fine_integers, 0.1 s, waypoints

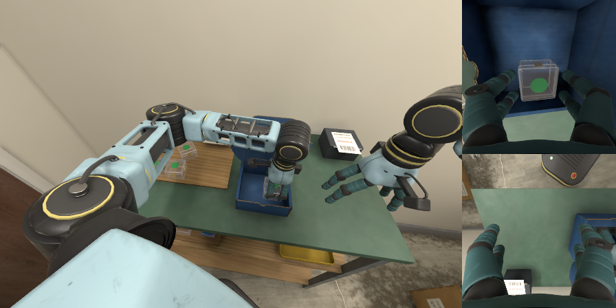R 458 -53 166, 0 0 -100, -51 86 0, 112, tips 19 -66 131, 19 66 131, -19 66 131, -19 -66 131. L 439 134 56, 13 8 -99, 86 49 15, 66, tips 19 41 131, 19 -41 131, -19 -41 131, -19 41 131. Base. Head 39 47. Camera 116 51 520, 53 43 -73, 63 -78 0
45770,-5344,16550,8325,-30264,30,11170,1860,-6585,13116,1857,6570,13121,-1857,6569,13122,-1857,-6569,13122,43891,13408,5554,15353,26434,2039,6641,1857,4128,13095,1857,-4133,13104,-1857,-4135,13106,-1857,4116,13107,0,0,0,6809,8148

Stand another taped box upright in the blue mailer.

45696,-5274,16530,8294,-30324,3,11170,1860,-6583,13117,1857,6567,13123,-1857,6567,13123,-1857,-6567,13123,43961,13462,5758,14925,25704,3683,5733,1857,3640,13095,1857,-3637,13103,-1857,-3639,13106,-1857,3621,13107,17,59,-1,6809,8148
